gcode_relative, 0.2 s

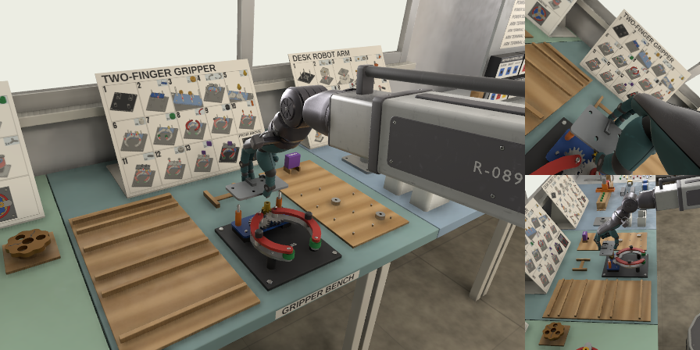R 703 40 101, 1 0 -100, 100 7 1, 54, tips 15 12 122, 24 80 123, 6 81 123, -8 29 68, -17 31 60. Base. Camera 83 401 510, 75 -45 -48, -49 -87 5

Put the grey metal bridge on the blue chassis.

G91 G1 X-18.6 Y-0.6 Z-7.0 A0.0 B0.0 C0.0 S38.5
M100 (index) 0.3 1.0 0.1
M100 (ring) 0.0 0.4 1.1
M100 (little) -0.3 0.0 2.4
